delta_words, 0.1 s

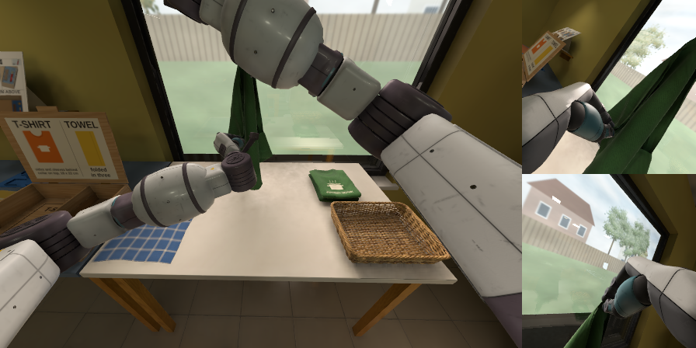R -43 -13 679, 19 74 65, 49 -64 59, 0, tips 21 48 154, 30 64 155, 7 61 154. L -84 282 635, 32 28 91, 90 21 -38, 0, tips 19 -51 154, 25 -66 155, 6 -63 154. Base. Head 0 35. Camera 581, 0 57 82, 100 0 0

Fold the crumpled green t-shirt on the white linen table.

R right 10 down 3 near 6 tipnear 1 ccw 3t503530488i499480491m500492496 L left 14 up 12 near 9 tipnear 1 cw 4 tipleft 2t505471488i504522491m500509496 B500500500
